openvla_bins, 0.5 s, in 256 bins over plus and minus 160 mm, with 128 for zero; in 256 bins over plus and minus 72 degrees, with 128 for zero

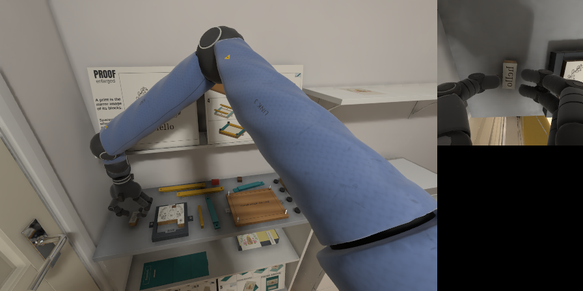R -357 290 735, 0 88 48, 100 -4 7, 32, tips 0 -28 159, 15 26 160, -15 26 160. Base. Head -16 28. Camera 639, 0 -88 -47

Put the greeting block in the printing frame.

128 137 132 128 128 128 53 128 128 128 128 128 128 128 128 128 128 128 128 128 128
